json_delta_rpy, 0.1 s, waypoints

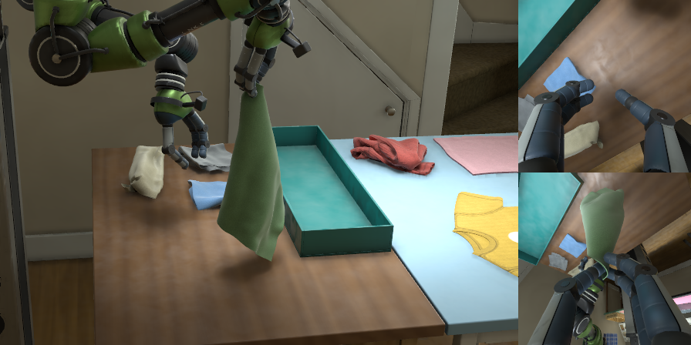R 380 -183 364, -20 26 -95, -67 -74 -6, 0, tips 0 -4 146, 12 8 148, -12 4 147. L 295 14 150, 32 -7 -94, -69 -70 -18, 30, tips 0 24 145, 12 -23 146, -12 -24 146. Base. Camera 127 -1543 788, 18 90 -39, 98 -18 4

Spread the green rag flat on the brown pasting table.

{"right": {"position": {"x": 0.5, "y": 0.4, "z": 0.7}, "rotation": {"roll": -0.4, "pitch": -0.6, "yaw": 0.6}, "thumb": {"thumb_x": 0.0, "thumb_y": 15.5, "thumb_z": -7.9}, "index": {"index_x": 0.0, "index_y": -13.0, "index_z": -5.8}, "middle": {"middle_x": 0.0, "middle_y": -11.1, "middle_z": -5.9}}, "left": {"position": {"x": -3.4, "y": -43.2, "z": 17.8}, "rotation": {"roll": -11.1, "pitch": -6.8, "yaw": 8.2}, "thumb": {"thumb_x": 0.0, "thumb_y": 0.2, "thumb_z": 0.6}, "index": {"index_x": 0.0, "index_y": 1.0, "index_z": 0.0}, "middle": {"middle_x": 0.0, "middle_y": 1.0, "middle_z": 0.0}}, "base": {"forward": 0.2, "left": 0.0, "turn_left": 0.0}}
